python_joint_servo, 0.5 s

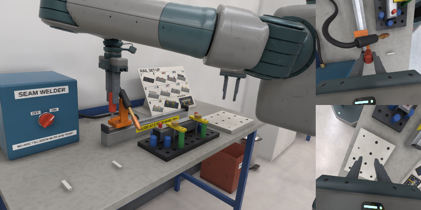R joints 81 74 -83 127 -93 90 125, 450 -396 158, 0 0 -100, 96 30 0, 44. L joints 101 41 -103 99 97 -83 -34, 626 234 201, 0 0 -100, -100 1 0, 30. Torso joints 775. Base. Camera -98 726 444, 67 -69 -28, -71 -71 6
right.servo_j([1.414, 1.300, -1.456, 2.217, -1.629, 1.563, 2.185])
right.gripper.move(0.044)
left.servo_j([1.767, 0.711, -1.806, 1.724, 1.699, -1.444, -0.589])
left.gripper.move(0.030)
torso.move(0.775)
base.move(0.000, 0.000, 0.000)

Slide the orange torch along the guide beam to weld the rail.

right.servo_j([1.413, 1.300, -1.456, 2.216, -1.629, 1.562, 2.184])
left.servo_j([1.765, 0.695, -1.804, 1.721, 1.702, -1.446, -0.578])
left.gripper.move(0.000)
